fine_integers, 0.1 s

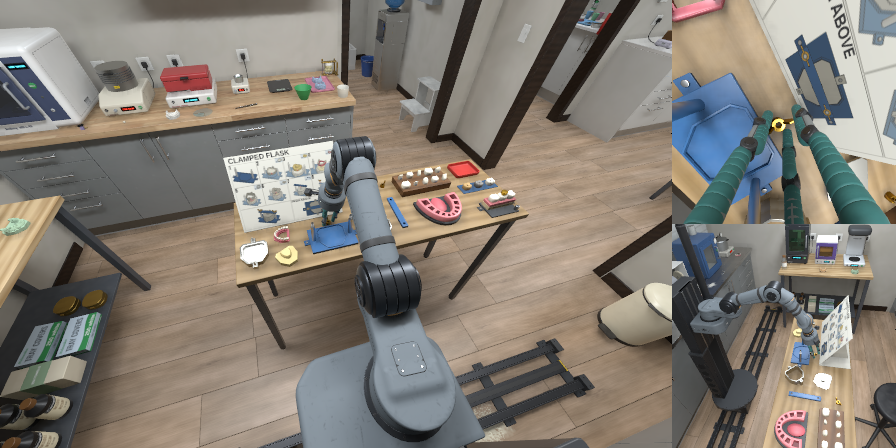R 723 -22 20, 25 7 -97, 92 28 26, 36. Base. Camera 15 147 819, 63 -19 -75, -28 -96 0
72325,-2159,2046,17685,23811,3074,3564,0,0,0

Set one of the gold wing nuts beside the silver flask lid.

72323,-2159,2051,17684,23806,3080,0,0,12,0
